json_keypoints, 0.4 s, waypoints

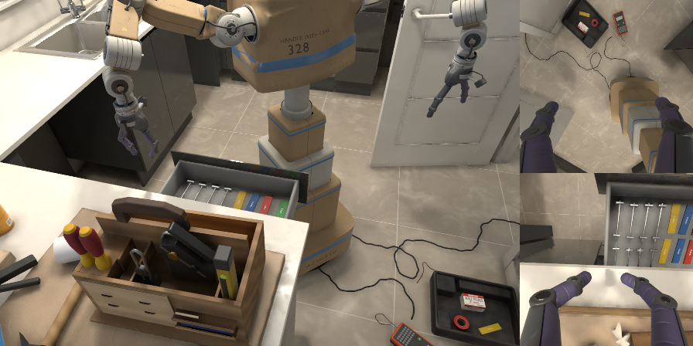R 167 -642 1036, 0 0 -100, 71 71 0, 39, tips 0 -28 146, 0 27 147. L 454 279 1024, 0 0 -100, 0 -100 0, 126, tips 0 75 146, 0 -74 147. Camera 1066 -712 1738, -64 32 -70, 48 88 -4
{"right": {"points": [166.7, -642.0, 1156.2, 145.7, -663.0, 1036.2, 187.5, -621.2, 1036.2], "thumb": [0.0, -28.4, 146.1], "index": [0.0, 27.3, 147.0]}, "left": {"points": [453.6, 278.9, 1144.0, 453.5, 206.1, 1023.8, 453.6, 352.2, 1024.1], "thumb": [0.0, 74.6, 146.0], "index": [0.0, -74.0, 146.6]}}

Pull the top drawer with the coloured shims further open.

{"right": {"points": [166.3, -641.3, 1061.1, 145.5, -662.7, 941.1, 187.5, -620.7, 941.1], "thumb": [0.0, -28.9, 146.1], "index": [0.0, 27.7, 147.0]}, "left": {"points": [453.5, 278.6, 1049.0, 453.5, 205.7, 928.9, 453.5, 351.8, 929.0]}}
